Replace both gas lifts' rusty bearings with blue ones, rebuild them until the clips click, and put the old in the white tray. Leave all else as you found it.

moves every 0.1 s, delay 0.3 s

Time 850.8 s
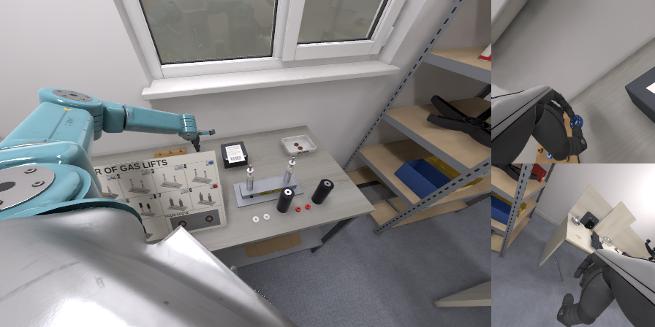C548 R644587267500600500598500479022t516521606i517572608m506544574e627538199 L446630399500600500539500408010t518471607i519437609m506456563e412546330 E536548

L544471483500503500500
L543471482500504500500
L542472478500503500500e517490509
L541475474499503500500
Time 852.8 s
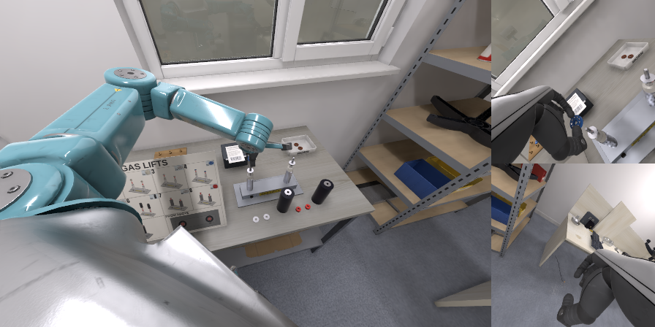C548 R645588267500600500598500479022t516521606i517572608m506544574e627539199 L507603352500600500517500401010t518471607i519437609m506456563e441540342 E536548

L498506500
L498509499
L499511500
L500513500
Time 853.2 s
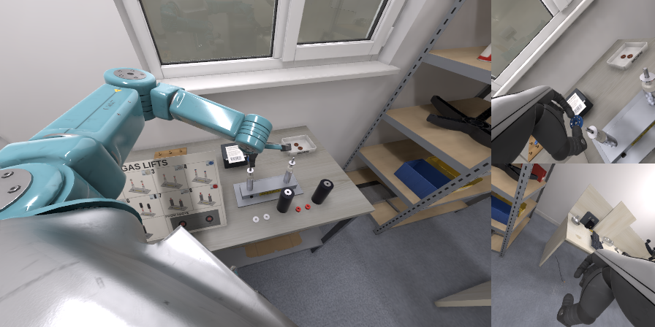C548 R645588267500600500598500479022t516521606i517572608m506544574e627539199 L506603352500600500516500401010t518471607i519437609m506456563e441540342 E536548

L500515500
L500513500
L500509500
hold
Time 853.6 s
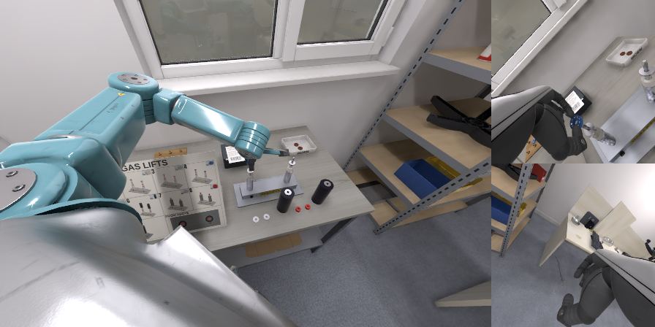C548 R645588267500600500598500479022t516521606i517572608m506544574e627539199 L506608351500600500517500401010t518471607i519437609m506456563e441543342 E536548

L500502500
hold
L500500500
hold
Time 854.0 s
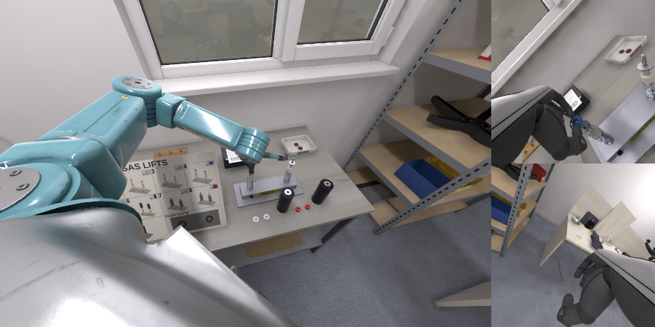C548 R645588267500600500598500479022t516521606i517572608m506544574e627539199 L506612351500600500517500401010t518471607i519437609m506456563e441545342 E536548

L500501500
L500505500
L500509500
L500512500e503503500
L500512500e504503500
L500509500
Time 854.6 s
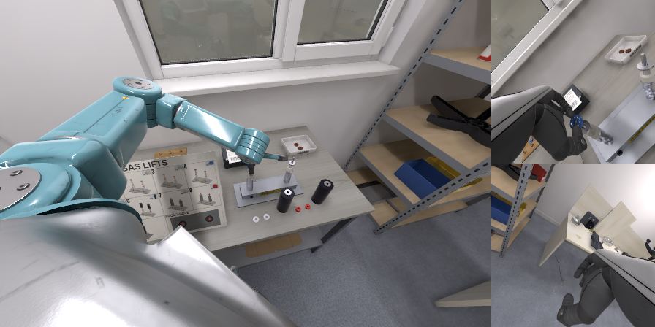C548 R645588267500600500598500479022t516521606i517572608m506544574e627539199 L506613351500600500517500401010t518471607i519437609m506456563e442545342 E536548

L500505500
hold
L500500500
hold
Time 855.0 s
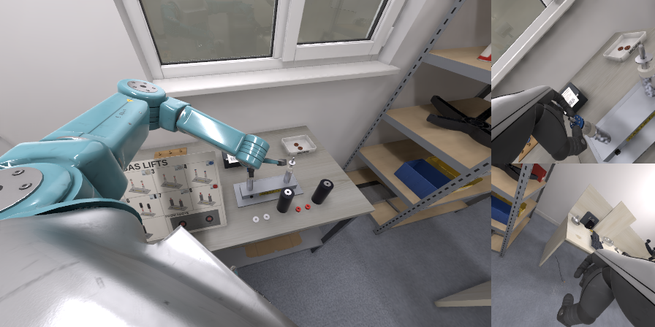C548 R644588267500600500598500479022t516521606i517572608m506544574e627539199 L506617351500600500517500401010t518471607i519437609m506456563e443546342 E536548

hold
hold
L500501500t500497498i500506497
Lt500500499i500501500
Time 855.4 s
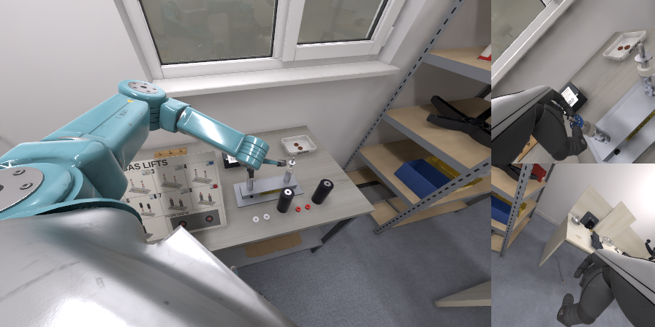C548 R644588267500600500598500479022t516521606i517572608m506544574e627538199 L506617351500600500517500401010t518471607i519437609m506456563e443547342 E536548

Lt500501500i500499500
Lt500502500i501498500
L500496500t500503501i500497500
L500491500t500504500i500497500
L500483500t499508500i499491499m500501504
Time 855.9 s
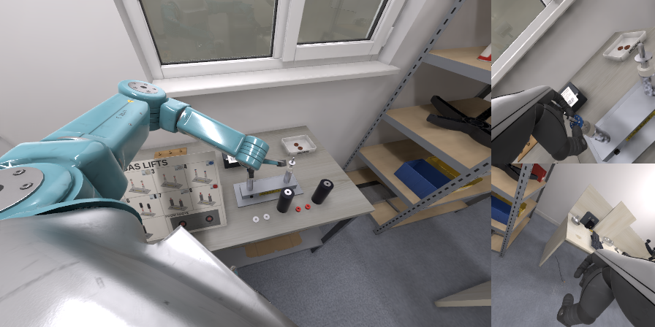C548 R645588267500600500598500479022t516521606i517572608m506544574e627539199 L506618351500600500517500401011t518472607i518437609m506456563e443547342 E536548

L499479502500499500500i498491499m500500506
L494479511500496500500m500500506
L488484521500493500500m500500506
L481490534500489500500m500501505e485490498
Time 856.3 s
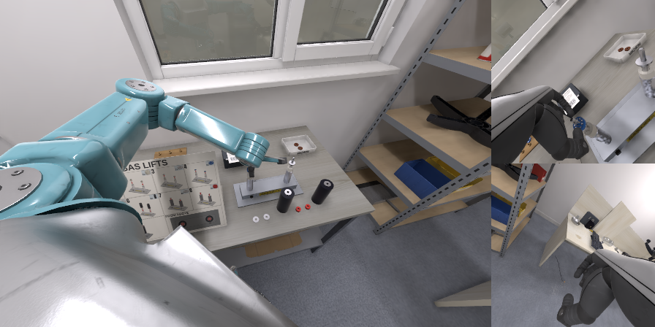C548 R644588267500600500598500479022t516521606i517572608m506544574e627539199 L506614351500600500516500401018t518477607i518432609m506456564e442545342 E536548

L477495543500487500500
L474498548500485500500m500500502
L471499548500485500500i500501500
L468504545500485500500
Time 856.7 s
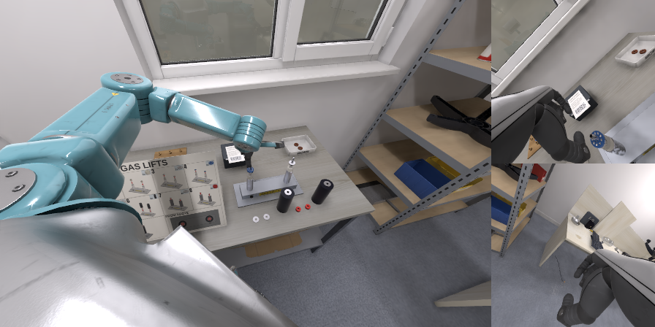C548 R644588267500600500598500479022t516521606i517572608m506544574e627539199 L502607360500600500526500403025t517481607i517425608m506457572e437541341 E536548

L464509540500485500500e491501497
L461516534501485500500e489502496
L458521528501487500500
L456526522501488500500
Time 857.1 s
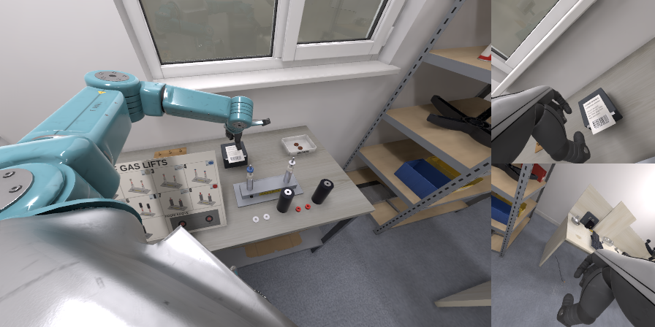C548 R644587267500600500598500479022t516521606i517572608m506544574e627538199 L490607379500600499546499411025t517481607i517426608m506457574e432541340 E536548

L456527519501488500500
L456529517500489500500
L455528517500489500500
L454527515500489500500e493507496
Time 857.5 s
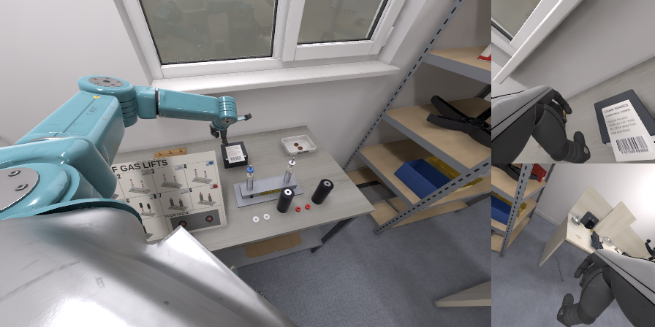C548 R645588267500600500598500479022t516521606i517572608m506544574e627539199 L473615391500600500562500422025t517481607i517426608m506457574e427543338 E536548

L453526513501490500500e494506497
L451523508501490501500
L449520503500491501500
L448517497500492500500
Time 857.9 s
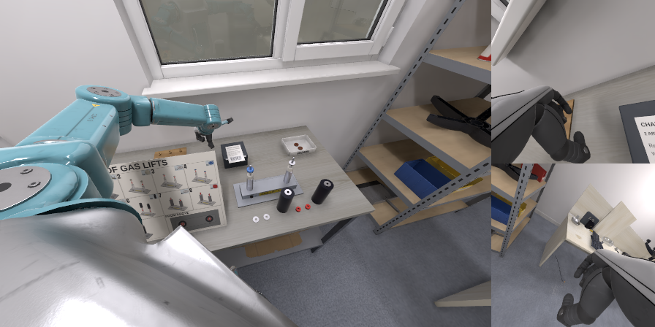C548 R644588267500600500598500479022t516521606i517572608m506544574e627538199 L454627398501600499574499433025t517481607i517426608m506457574e424547336 E536548

L447515493500493500500
L447513491500493500500
L447514490500493500500
L449517490500494500500
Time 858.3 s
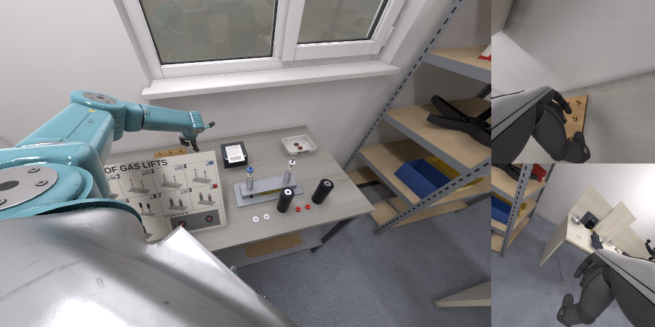C548 R644587267500600500598500479022t516521606i517572608m506544574e627538199 L433636400500600500583500443025t517481607i517426608m506457574e419549334 E536548

L454521491500494500500
L466524494
L481524496500498500500
L493515498
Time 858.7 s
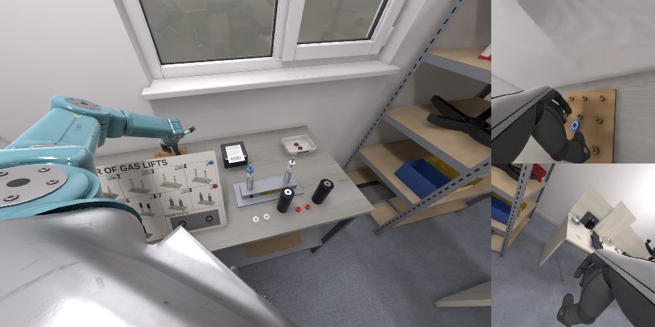C548 R644587267500600500598500479022t516521606i517572608m506544574e627538199 L411642396500600500588500452025t517481607i517426608m506457574e411550329 E536548

hold
L500500500
hold
hold
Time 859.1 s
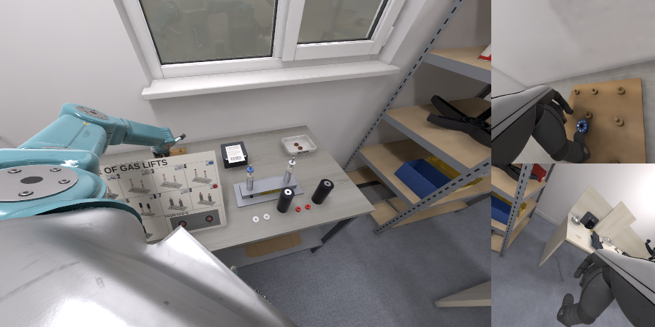C548 R644587267500600500598500479022t516521606i517572608m506544574e627538199 L401651394500600500589499455025t517481607i517426608m506457574e413554329 E536548

L500504500t500495500i500505500
L500508500
L500511499i500505500e509505504
L501511500i501505500
L500508500t500498500i500505500
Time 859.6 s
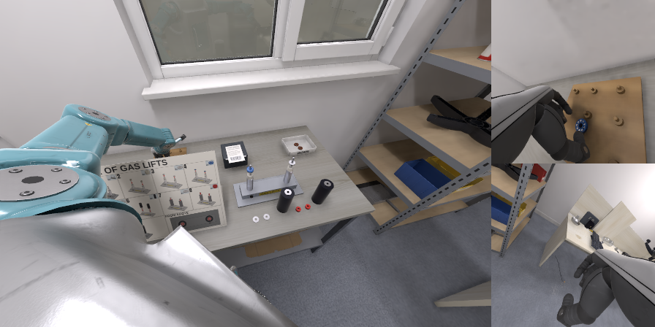C548 R644587267500600500598500479022t516521606i517572608m506544574e627538199 L401652394500600500589500455022t517479607i517428608m506457574e413555329 E536548

L500506500t501497500i501505500
L500503500t501497499i501505500
Lt501496500i501505500
Lt500500499i500501499
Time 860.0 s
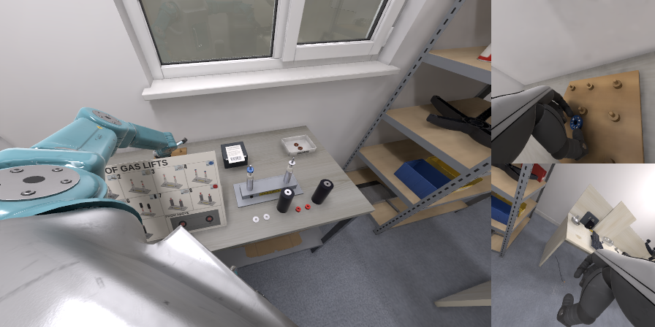C548 R645588267500600500598500479022t516521606i517572608m506544574e627539199 L401656394500600500589500455015t517475607i517434608m506457574e416558330 E536548

Lt500497499i501503498m500500498
Lt500494497i501507496m500500497
Lt500492497m500500497
Lt500492497i501510496m500500497
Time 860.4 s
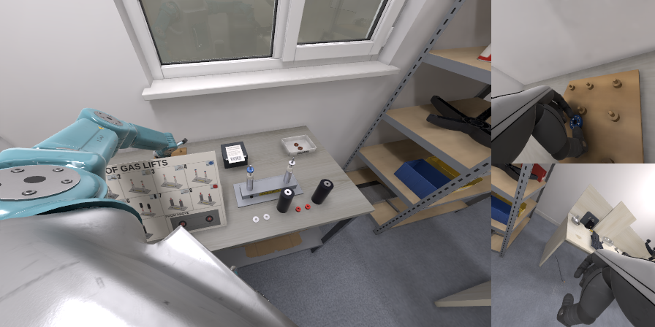C548 R645588267500600500598500479022t516521606i517572608m506544574e627539199 L401656394500600500589500455012t517474607i518437608m506457574e417558330 E536548

L499500500t501492497m500500497
L499498500m500500497
L499495500m500500497
L500489500
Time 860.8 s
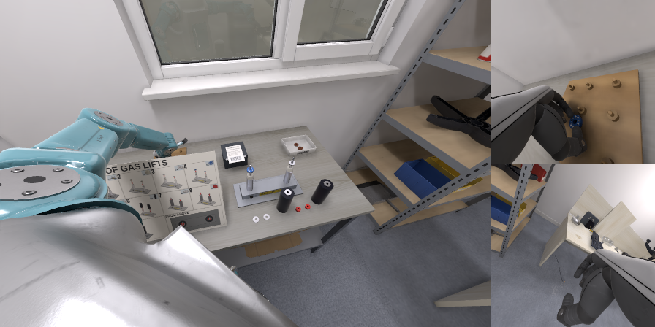C548 R645588267500600500598500479022t516521606i517572608m506544574e627539199 L401656394500600500589500455010t517472607i518437608m506456570e417558330 E536548

L500484500t500494496i501508496m500500497
L501481500m500500497
L502480501t500494496
L513479503500501500500m500499498
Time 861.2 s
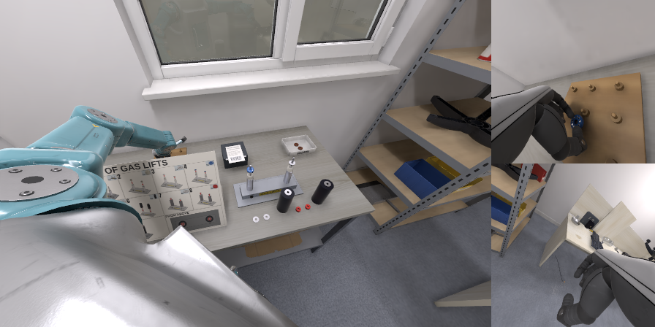C548 R645588267500600500598500479022t516521606i517572608m506544574e627539199 L401653394500600500589500455010t518472607i518438608m506456567e415556330 E536548

L526479505500503500500
L540481508500506500500
L549484510500507500500t501493496i502509496
L555486511500508500500
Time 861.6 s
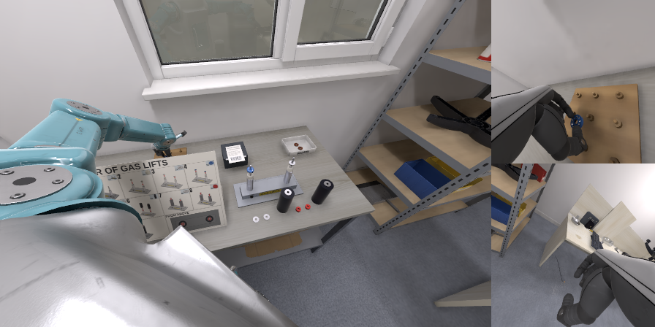C548 R645588267500600500598500479022t516521606i517572608m506544574e627539199 L405645395500600500589500454010t518471607i518437608m507456563e411551328 E536548

L555487510500508500500t500493496
L554486508500509500500
L554484505500510500500e518495511
L552480500500511500500
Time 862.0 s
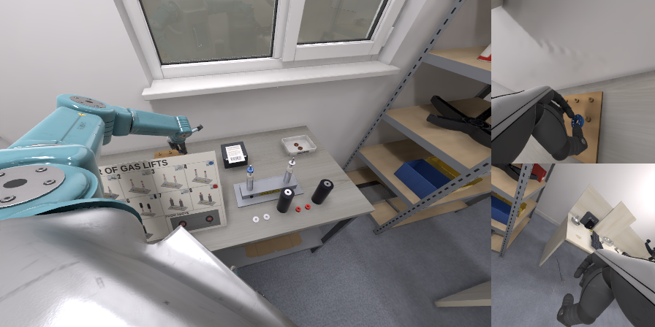C548 R645588267500600500598500479022t516521606i517572608m506544574e627539199 L425638399500600500584500445010t518471607i518437608m506455563e414550331 E536548

L551477495500512500500
L548474489500513500500
L546472485500514500500
L545470483500515500500
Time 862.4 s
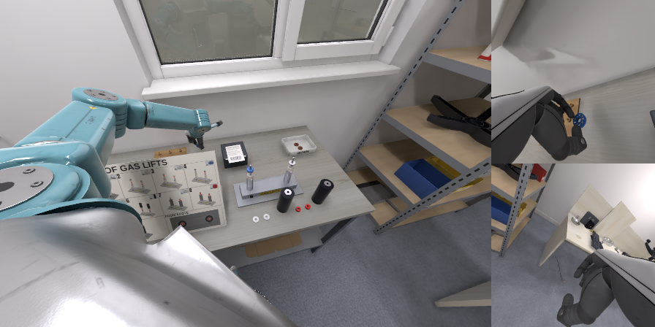C548 R644587267500600500598500479022t516521606i517572608m506544574e627538199 L447630400500600500575500434009t518470607i518437608m506455563e421548335 E536548

L545470483499515500500e505488503
L545470483499515499500e509488505
L545471482500515499500e510489505
L546475481500516500500i501510495e514492506
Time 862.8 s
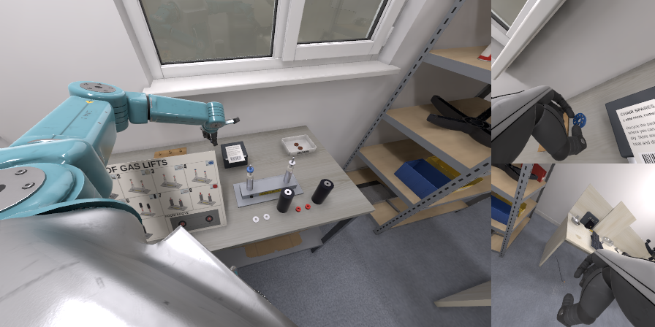C548 R644587267500600500598500479022t516521606i517572608m506544574e627538199 L466618394500600501560501420009t518470607i518437608m506455563e423545336 E536548

L548478481500517500500e519493507
L550483480499517500500
L551488480499517500500
L552492480500517500500
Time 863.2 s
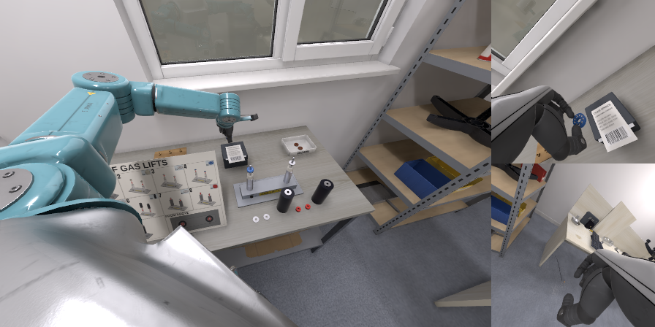C548 R644588267500600500598500479022t516521606i517572608m506544574e627538199 L485607386500600501540501408009t518470607i518437608m506455563e427540339 E536548

L552494480500518500500e529497506
L552495479500518500500e531496505
L552495479500518499500e533497504
L553496479500518499500e534499503
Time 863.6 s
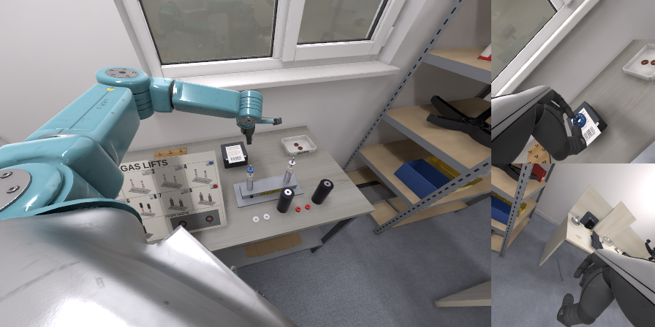C548 R645588267500600500598500479022t516521606i517572608m506544574e627539199 L507602378500600500516500401009t518470607i518438608m506455563e438539342 E536548

L552496479500518500500e535499501
L551496480500517500500e534499499
L548497481500516499500e532500497
L536503485500513500500
